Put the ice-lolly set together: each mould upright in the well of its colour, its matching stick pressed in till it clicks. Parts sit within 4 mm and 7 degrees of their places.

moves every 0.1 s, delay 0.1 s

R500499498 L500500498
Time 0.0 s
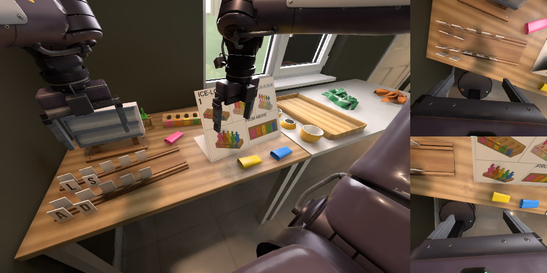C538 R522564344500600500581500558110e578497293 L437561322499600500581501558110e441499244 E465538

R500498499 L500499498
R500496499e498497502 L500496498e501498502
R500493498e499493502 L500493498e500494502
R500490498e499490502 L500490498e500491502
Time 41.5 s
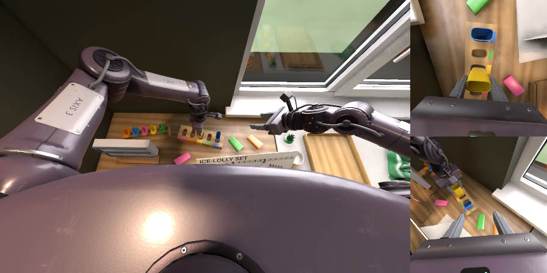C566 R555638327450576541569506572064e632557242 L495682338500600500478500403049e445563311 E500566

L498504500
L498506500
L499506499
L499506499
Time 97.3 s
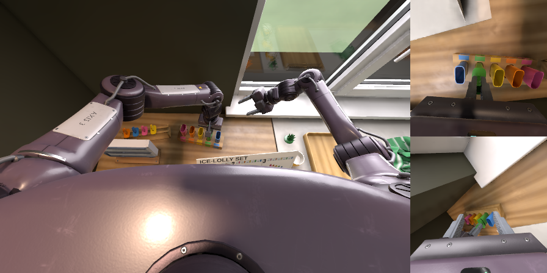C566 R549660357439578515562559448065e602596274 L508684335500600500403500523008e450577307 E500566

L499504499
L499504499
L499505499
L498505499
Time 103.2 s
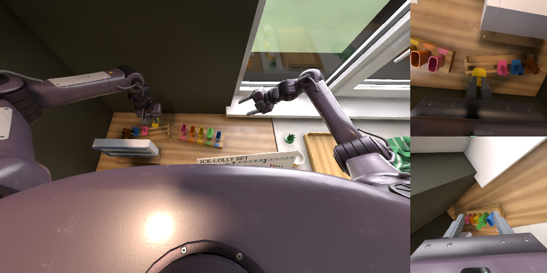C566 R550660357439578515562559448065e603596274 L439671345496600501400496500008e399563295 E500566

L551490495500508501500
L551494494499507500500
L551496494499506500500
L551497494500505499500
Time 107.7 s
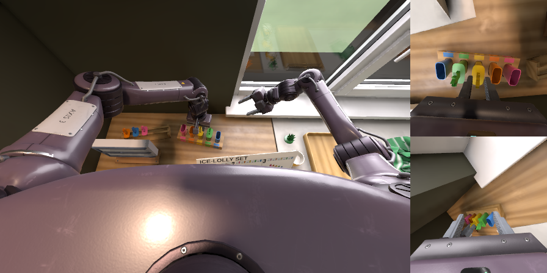C566 R549660357439578515562559448065e602596274 L494679338501600500402501522027e437575307 E500566

L465470497494492498500
L450486496493491498500
L444497497494492499500
L444501499496493500500
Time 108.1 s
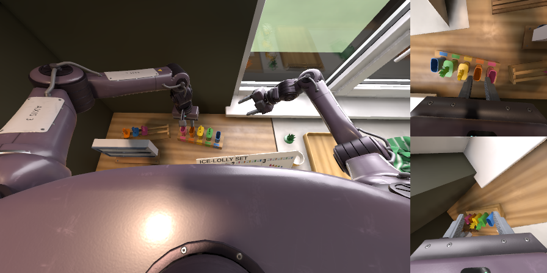C566 R549660357439578515562559448065e602596274 L478669338504600492401505509027e422568306 E500566

L445504500498493500500
L445506500499494500500
L444508501499494501500
L444508502500494501500
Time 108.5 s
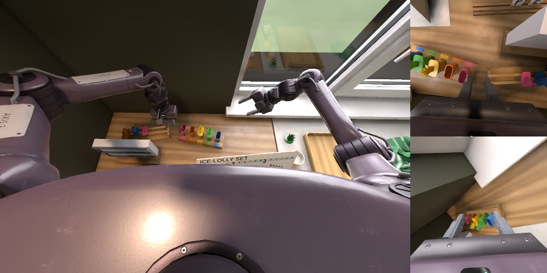C566 R550660357439578515562559448065e603596274 L454671338505599490400505499027e406567299 E500566

L445509503501495501500
L445509504502495502500e485496489
L445510505504495503500
L448509506505495503500
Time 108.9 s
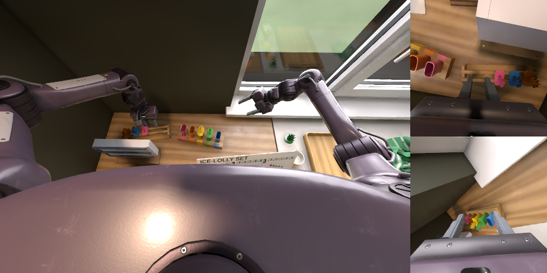C566 R550660357439578515562559448065e603596274 L430675340503600492400503491027e397566293 E500566

L460508503505495503500
L474506503505496502500
L488503501504498502500
L497500500
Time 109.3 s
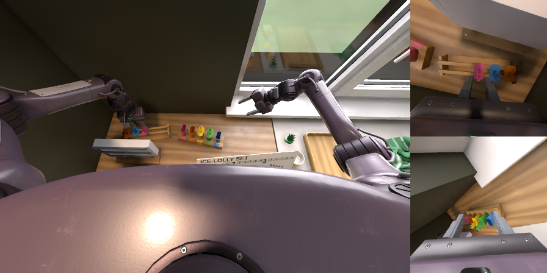C566 R550660357439578515562559448065e603596274 L415679342500600499401500485027e392566287 E500566

hold
hold
hold
hold
L501499498
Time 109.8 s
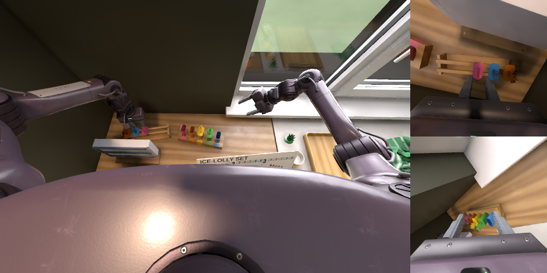C566 R550660357439578515562559448065e603596274 L415679343499600500401499485027e391566287 E500566

hold
L501500499
hold
L501499499
hold
L500504499
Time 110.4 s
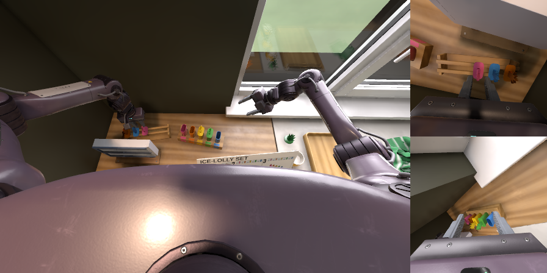C566 R550660357439578515562559448065e603596274 L415679343499600500401499485027e391566287 E500566

L500514499
L500522499
L501527499500501499500
L500525499500501499474
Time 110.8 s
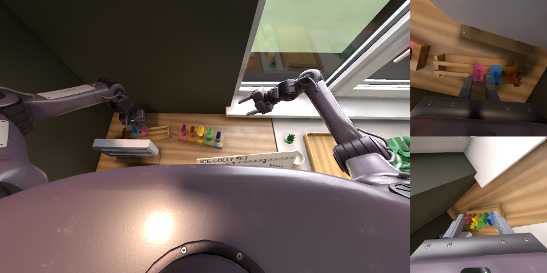C566 R550660357439578515562559448065e603596274 L415685343500600500401499485027e393569288 E500566

L500518499
L500510499
hold
hold
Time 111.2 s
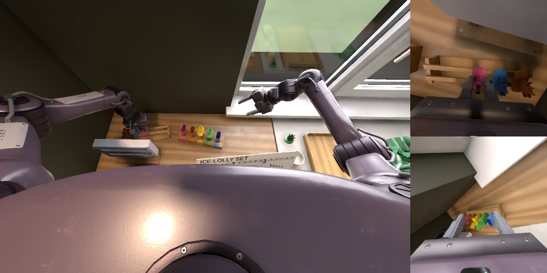C566 R550660357439578515562559448065e603596274 L415694343500600499401500485016e397574289 E500566

hold
hold
hold
L501489499
L501478499
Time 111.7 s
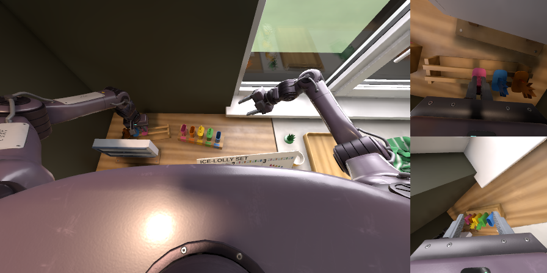C566 R550660357439578515562559448065e603596274 L415694343500600500401500485008e397574289 E500566

L500468499
L503462498500502501500
L517463499500506502500
L532469501499510502500
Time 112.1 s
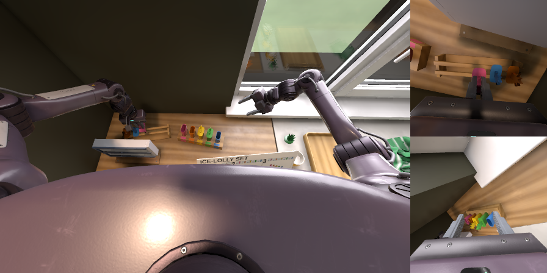C566 R550660357439578515562559448065e603596274 L416681343500600500401500487008e392567287 E500566

L543479502499511502500e518492521
L549486501499510502500
L551490500499509502500
L550492500499508501500
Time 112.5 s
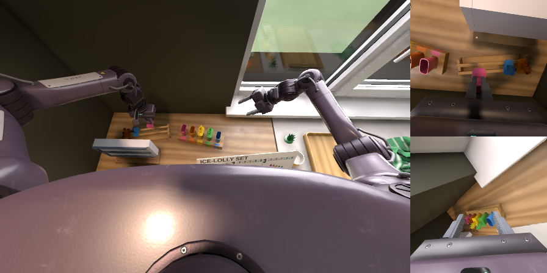C566 R550660357439578515562559448065e603596274 L433671344497600500400497502008e396563293 E500566

L550493499500508500500
L550494499500508499500
L549494498500507498500
L546496498500506497500
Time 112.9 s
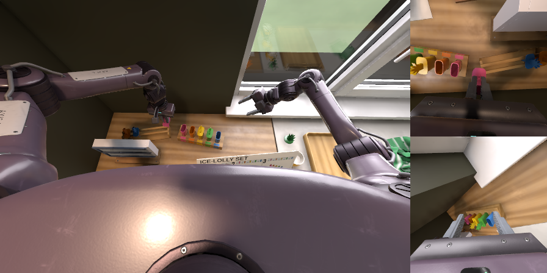C566 R550660357439578515562559448065e603596274 L455668344496600499401496514008e408564301 E500566

L535500498500505497500
L523504498500504498500
L511503498500502498500
L502501499
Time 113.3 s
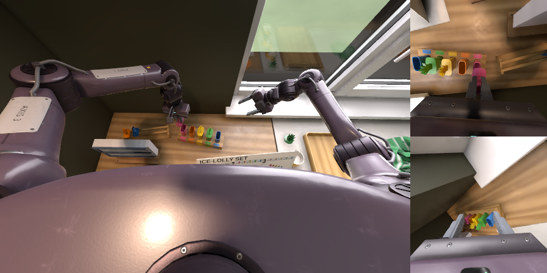C566 R549660357439578515562559448065e602596274 L470668343499600499402500522008e416566305 E500566

hold
hold
hold
hold
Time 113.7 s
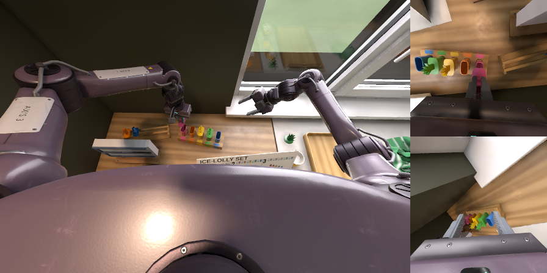C566 R549660357439578515562559448065e602596274 L471669343500600499403501522008e417566305 E500566

hold
L498499499
hold
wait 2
L499510499500500501500
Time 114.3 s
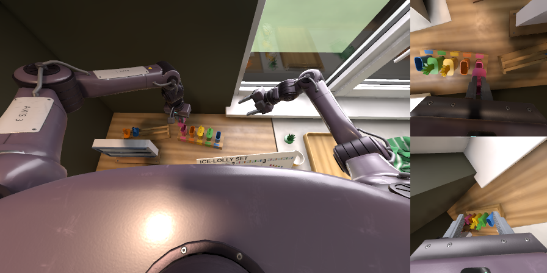C566 R549660357439578515562559448065e602596274 L471669344500600499403501522008e417566305 E500566

L499521499
L499526498
L499525499
L499520499
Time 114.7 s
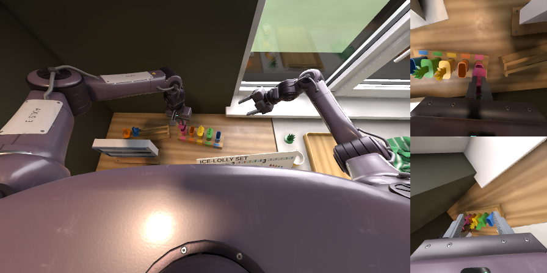C566 R549660357439578515562559448065e602596274 L471676343499600499403500522008e420570305 E500566

L499514499
L500508499
L499505498
L499504498
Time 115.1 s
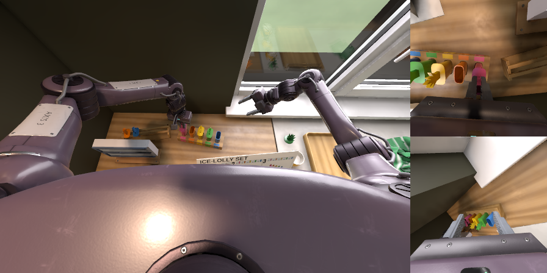C566 R549660357439578515562559448065e602596274 L471683344499600499403500522008e422574304 E500566

L499504499
L499504499
L499505499
L499505499
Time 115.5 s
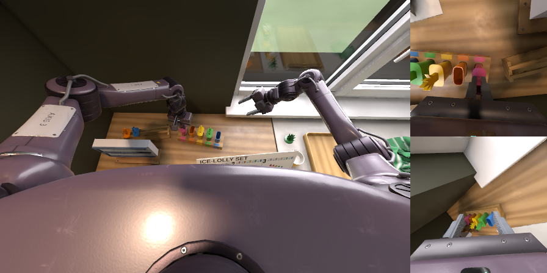C566 R549660357439578515562559448065e602596274 L471686344500600499403500522008e423575304 E500566

L499505498
hold
hold
hold
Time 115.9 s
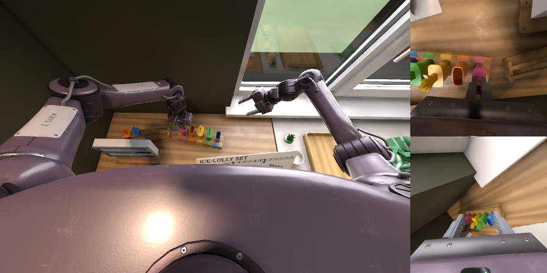C566 R549660358439578515562559448065e602596275 L471686344500600499403500522008e424576305 E500566

L499502498499500500519
L499500498
hold
L499498498
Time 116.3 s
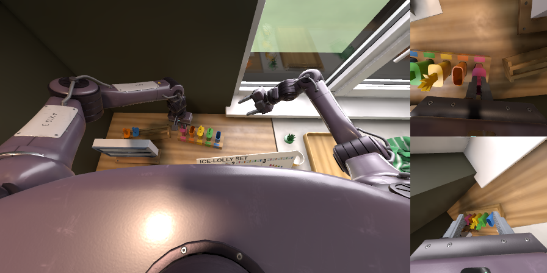C566 R549660358439578515562559448065e602596275 L471686344500600499403500522008e424575305 E500566

L499489498
L498479498
L494468498499499499500
L487462499498498498500e483479501
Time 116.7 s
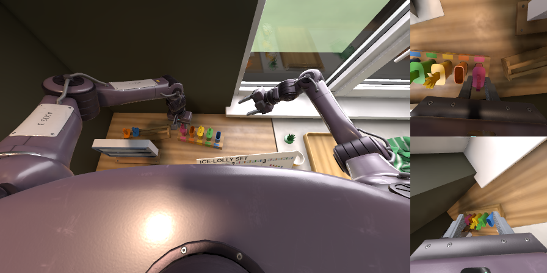C566 R549660357439578515562559448065e602596274 L471680343500600498402500522027e419571304 E500566

L472471499497496498500
L458484498496495498500
L450493497496495498500
L449497498497495498500
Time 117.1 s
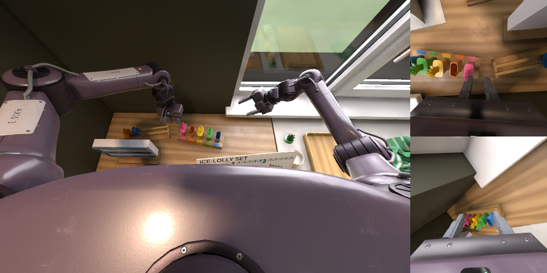C566 R549660357439578515562559448065e602596274 L460670343502600494402503517027e410566302 E500566

L450501497497495499500
L450502496498494500500
L450503495499494501500
L450504496500494501500
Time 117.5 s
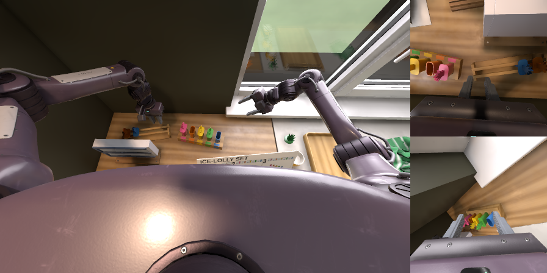C566 R550660357439578515562559448065e603596274 L438670343505599491401505509027e399564295 E500566

L450505495500494501500
L450506495501494501500
L451507495502494501500
L451508494502493502500e490499489
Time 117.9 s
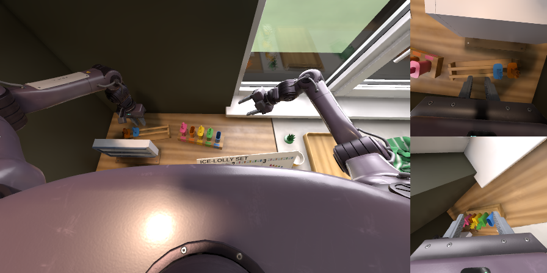C566 R550660357439578515562559448065e603596274 L416673341504600491400504500027e391563288 E500566

L452509494503492503500e492499491
L456509495504491503500
L468510495504492502500
L482508497504494502500
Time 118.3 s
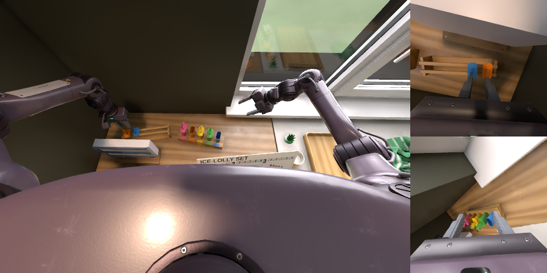C566 R550660357439578515562559448065e603596274 L395677339502600496401501488027e386563282 E500566

L493504499503497502500
hold
L501499499
hold
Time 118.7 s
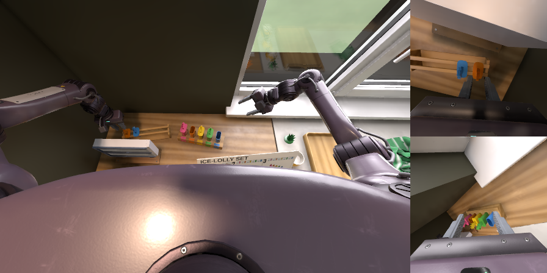C566 R550660357439578515562559448065e603596274 L390680339500600500402500482027e385564280 E500566

hold
hold
L501498499
hold
hold
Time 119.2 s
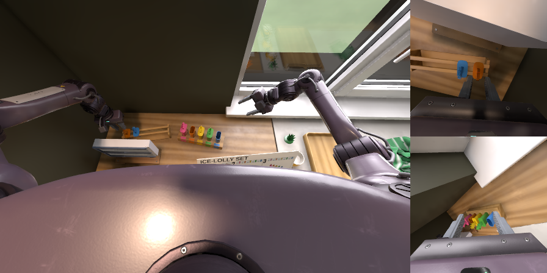C566 R550660357439578515562559448065e603596274 L390679339500600500402500482027e385564280 E500566

hold
L501509499
L501519499
L502526498500501500500
L501527499500502500474
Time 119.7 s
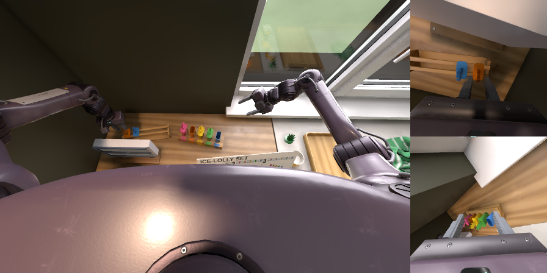C566 R550660358439578515562559448065e603596275 L390684339500600499402500482027e387566281 E500566

L501522499
L501514499
L500506498
L500501498
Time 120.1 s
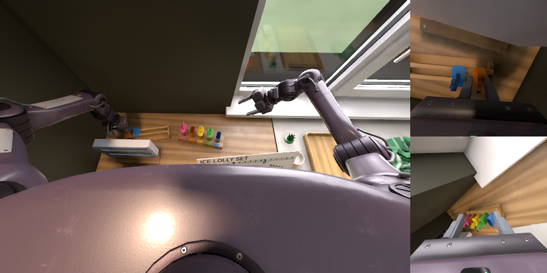C566 R550660357439578515562559448065e603596274 L391694339500600499401500484019e391572284 E500566

hold
hold
hold
hold
L501488499
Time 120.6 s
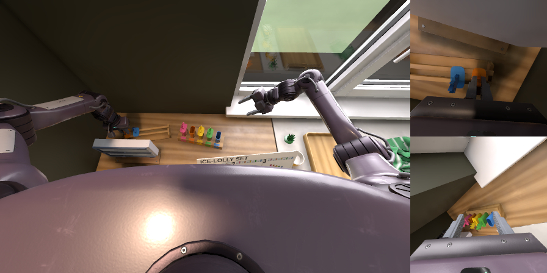C566 R550660357439578515562559448065e603596274 L391694339500600499401500484008e392573284 E500566

L501475499
L501463499
L503456498500501499500
L510451499500504497500
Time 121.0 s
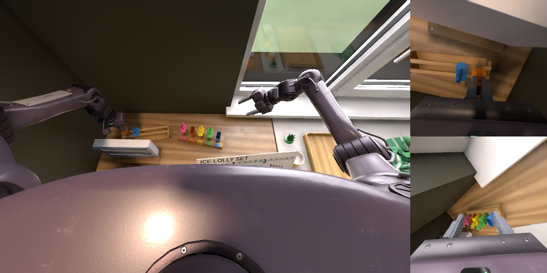C566 R550660357439578515562559448065e603596274 L391682339500600500401500484008e387567281 E500566

L520450500499506496500
L531454501498507496500
L540461502498507496500
L548469502499508495500e505490511
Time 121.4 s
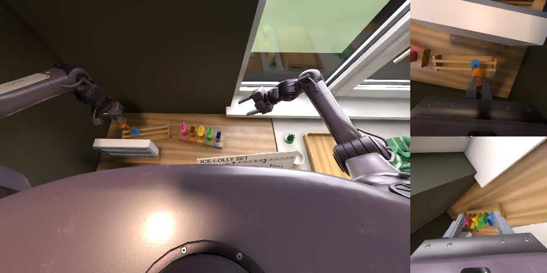C566 R550660358439578515562559448065e603596275 L401662340505600499400505493008e382558277 E500566

L552475502499508495500
L553480501499507496500
L554485500499507497500
L555489500500507497500
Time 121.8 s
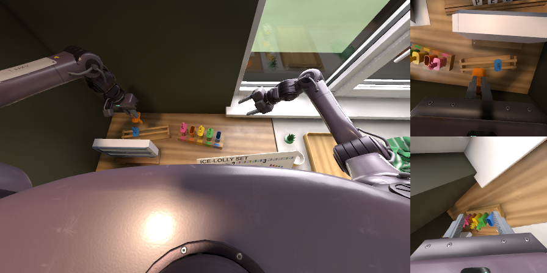C566 R550660357439578515562559448065e603596274 L423652341511599497401511504008e384554280 E500566

L556492500500507497500
L556496499500506498500
L556500500500506499500e527504526
L555504499501506500500e530505526
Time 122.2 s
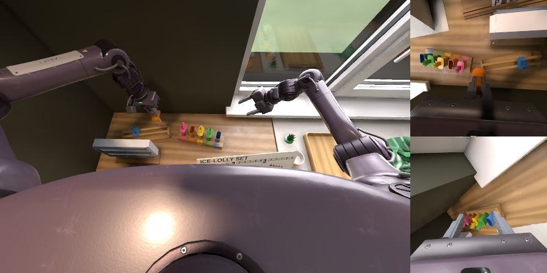C566 R550660357439578515562559448065e603596274 L447649341514599495402514514008e391555289 E500566

L553507499502505501500e533506526
L552512498502504502500e538508526
L549517499502503504500
L543525498502502506500
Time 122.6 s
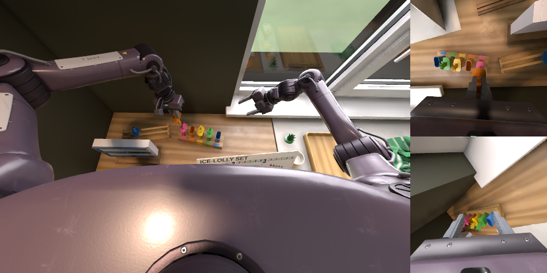C566 R550660357439578515562559448065e603596274 L471653341511599496403512522008e405558300 E500566

L534533498502500507500
L520531498502499506500
L508524498502500504500
L501513499502500502500
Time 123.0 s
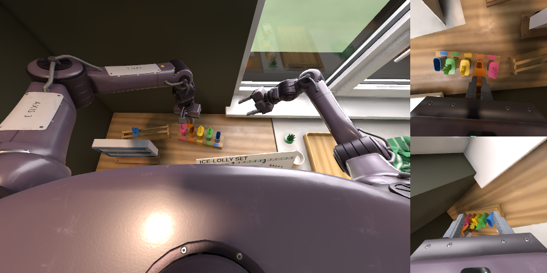C566 R549660357439578515562559448065e602596274 L483667340501600498403501522008e423565307 E500566

hold
hold
hold
hold
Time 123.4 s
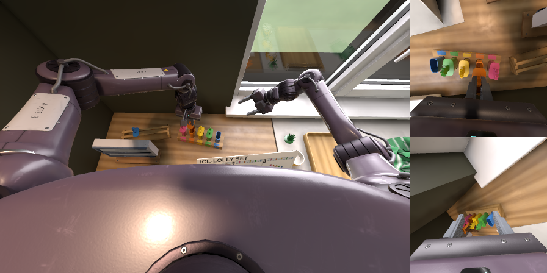C566 R549660357439578515562559448065e602596274 L484669341500600500403500522008e426567308 E500566

hold
L498499499
hold
hold
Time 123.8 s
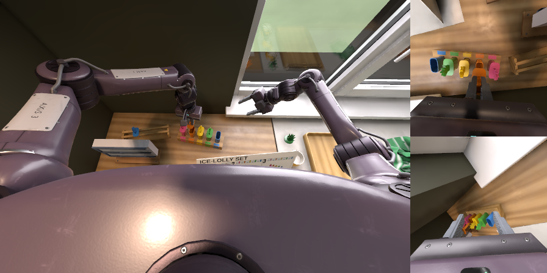C566 R549660357439578515562559448065e602596274 L483669341500600499403500522008e425567308 E500566

hold
L498510499
L498521499
L498527499
